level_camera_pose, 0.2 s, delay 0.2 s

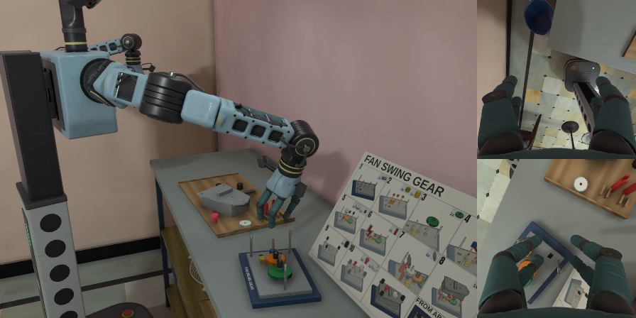R 82 439 884, -24 95 22, 67 0 75, 41, tips 19 -29 131, 19 28 131, -19 29 131, -19 -29 131. L -429 258 1628, 0 100 0, 57 0 -82, 112, tips 19 66 131, 19 -66 131, -19 -66 131, -19 66 131. Base. Camera 555, 0 31 95, 100 1 0
R521610471476595522567500575041t500500500i500500500m500500500r500500500 L393564657500600500557500418112t500500500i500500500m500500500r500500500 B500500500

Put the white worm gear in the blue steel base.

R512615500477586546590500545041
